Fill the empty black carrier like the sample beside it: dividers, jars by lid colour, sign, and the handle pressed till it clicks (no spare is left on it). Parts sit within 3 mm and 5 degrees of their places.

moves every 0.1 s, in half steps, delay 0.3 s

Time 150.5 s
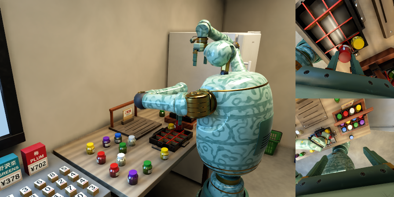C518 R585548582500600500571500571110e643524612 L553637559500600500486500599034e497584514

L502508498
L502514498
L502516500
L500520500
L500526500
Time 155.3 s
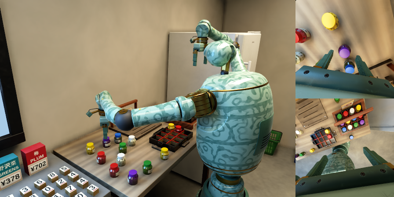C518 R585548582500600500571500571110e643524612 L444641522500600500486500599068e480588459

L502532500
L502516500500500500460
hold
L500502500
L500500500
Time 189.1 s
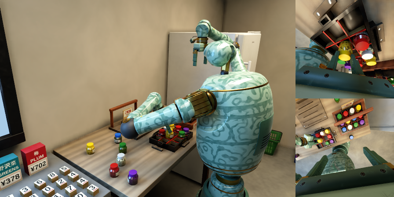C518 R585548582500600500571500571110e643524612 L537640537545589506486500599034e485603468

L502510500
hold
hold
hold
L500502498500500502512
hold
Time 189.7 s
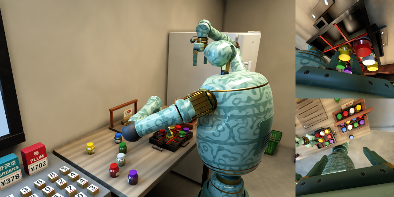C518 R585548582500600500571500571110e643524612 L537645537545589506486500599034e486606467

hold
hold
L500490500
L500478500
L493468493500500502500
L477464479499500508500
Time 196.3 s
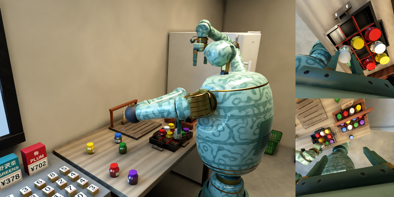C518 R585548582500600500571500571110e643524612 L548637529500600500486500599035e487594492

L502524500
L502528500
L500524498
L500518498
hold
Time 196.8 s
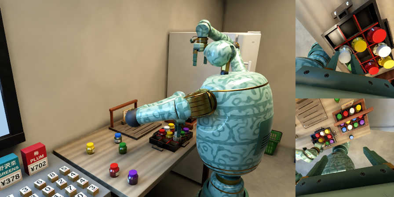C518 R585548582500600500571500571110e643524612 L547643529500600500486500599035e488599490

L502502500
hold
hold
L500500500500500500511
hold
hold
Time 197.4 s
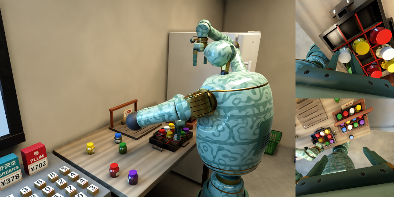C518 R585548582500600500571500571110e643524612 L547646529500600500486500599035e488603489

hold
L502496500
L502484500
L498470498e495478509
L487456496e488466500
L472448490500500500522e480454485
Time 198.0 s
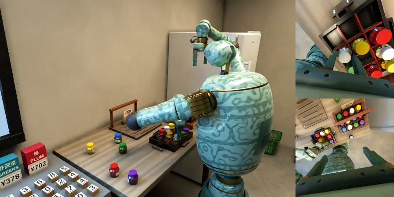C518 R585548582500600500571500571110e643524612 L547646529500600500486500599046e488602489

L445454482e473460449
L420470475e474476413
L407486471e479490394
L403496469e489498391
L403500469e500498397
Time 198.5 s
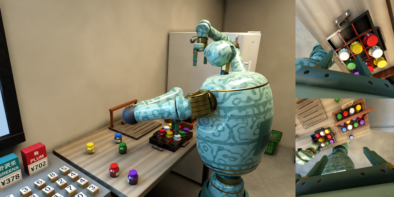C518 R585548582500600500571500571110e643524612 L541635527500600500486500599068e484593484

L401500470e505496404
L399500468
L399500468
L401500470
L401500470
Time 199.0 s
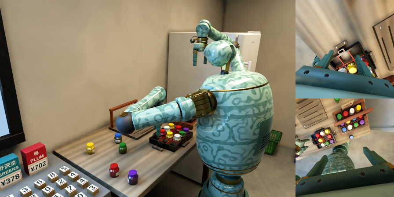C518 R585548582500600500571500571110e643524612 L514633519501600500486500599068e481592456

L401500470
L403504469
L409518472
L424530478
L456534486
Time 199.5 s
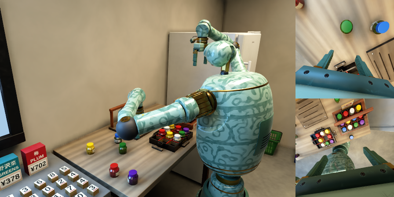C518 R585548582500600500571500571110e643524612 L487633510501600500486500599068e485588439

L481530495
L496518499
hold
hold
hold
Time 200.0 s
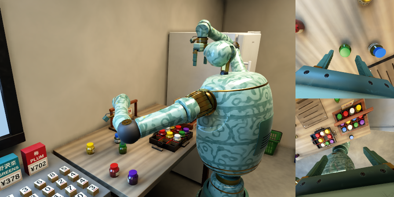C518 R585548582500600500571500571110e643524612 L470640505500600500486500599068e486590435

L502520502
L502538502
L500532502
L500516500500500500461
L502506500
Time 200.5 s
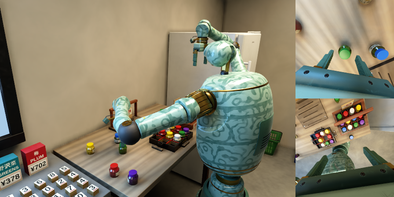C518 R585548582500600500571500571110e643524612 L470644505500600500486500599068e487591435

hold
hold
L500498500
L500488500500500500491
L504472501
L513448506
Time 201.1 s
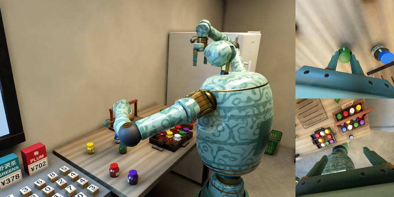C518 R585548582500600500571500571110e643524612 L470648505500600500486500599035e487593435

L524432513
L544438526
L564456539
L577476548
L586490550
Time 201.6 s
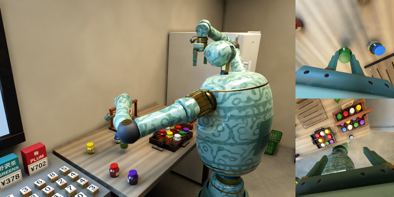C518 R585548582500600500571500571110e643524612 L473638507500600500486500599034e486589436

L586498550
L586500550
L586500552e493514578
L586500552
L579508545
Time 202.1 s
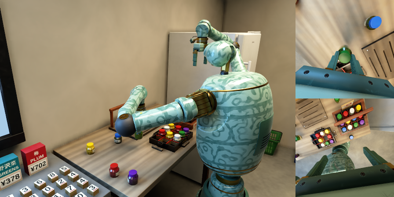C518 R585548582500600500571500571110e643524612 L493632520500600500486500599034e482590450

L568518539
L544522526
L522522513
L506514503
hold
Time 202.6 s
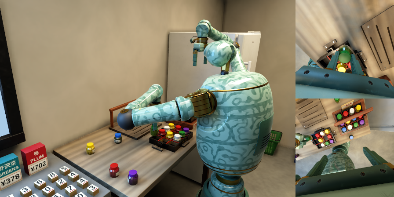C518 R585548582500600500571500571110e643524612 L515634533500600499486501599034e481592471

hold
hold
L500504498
L500512498
L500516500
L500518500
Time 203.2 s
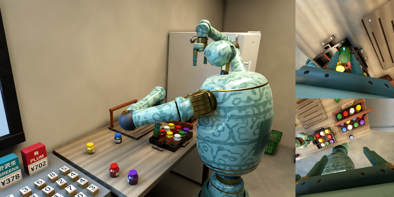C518 R585548582500600500571500571110e643524612 L518637534500600500486500599034e482595473

L502524500
L502528500
L500524500e509526495
L500518498
hold
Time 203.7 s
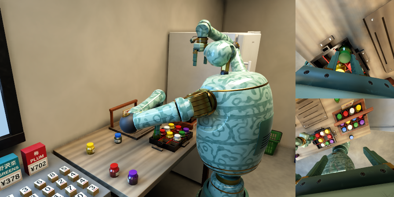C518 R585548582500600500571500571110e643524612 L518642534500600499486501599034e483599472

hold
hold
L502502500500500500512
L502500500
hold
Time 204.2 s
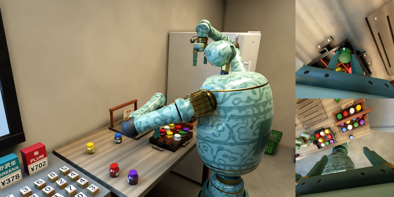C518 R585548582500600500571500571110e643524612 L518646534500600500486500599034e485603471

L500498500
L500492500
L500478500
L496468488
L486462474
L475466451500500500522
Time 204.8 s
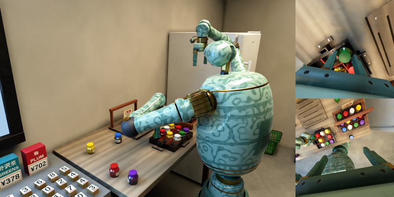C518 R585548582500600500571500571110e643524612 L518646534500600500486500599046e485602471

L464480428
L458492415
L455498409
L455498409
L457500407
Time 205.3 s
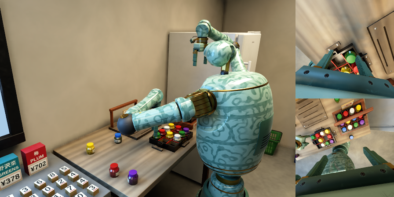C518 R585548582500600500571500571110e643524612 L512638524500600500486500599068e482595460

L459500407
L460500405
L467500406
L474498403
L478498400
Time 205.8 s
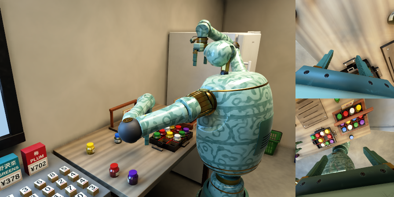C518 R585548582500600500571500571110e643524612 L500637499500600500486500599068e489584428

L482498398
L484500399
L484500399
L484502403
L487506409
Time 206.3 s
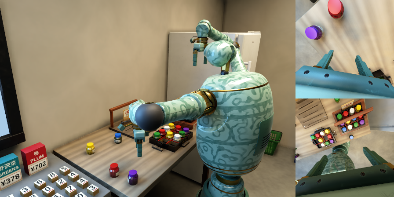C518 R585548582500600500571500571110e643524612 L493637472500600500486500599068e507560405

L490512429
L494516456
L497514482e505508493
L499508494
hold
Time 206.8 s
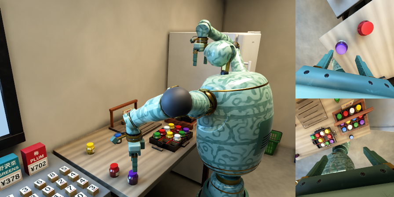C518 R585548582500600500571500571110e643524612 L489639448500600500486500599068e526547398

hold
hold
L500518502
L498536502
L498530500
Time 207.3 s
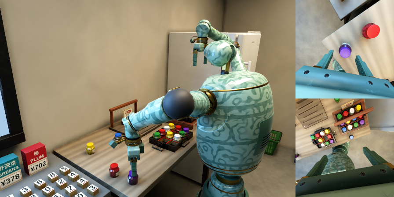C518 R585548582500600500571500571110e643524612 L489641445500600500486500599068e526548397

L500516500500502500460
L500506500
L500502500
hold
L500498500
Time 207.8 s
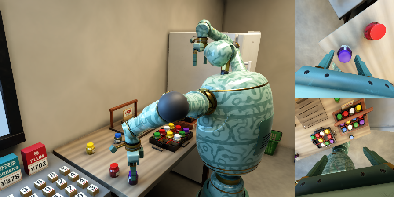C518 R585548582500600500571500571110e643524612 L488647446500600500487500599048e523550398

L500486500
L501470504500500500490
L502446514
L506432529
L508440557e487496508
L510458585e456518516
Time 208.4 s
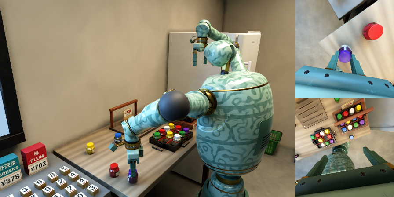C518 R585548582500600500571500571110e643524612 L488644446500600500487500599035e524549398

L512480599e429536528
L512494601e415554538
L515498605e408576547
L517500605e411600555
L525500604
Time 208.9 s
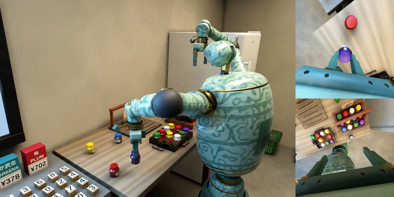C518 R585548582500600500571500571110e643524612 L490631464500600499487501599035e516550402

L532500598
L547500592
L561498586
L568498579500498502500
L575498576
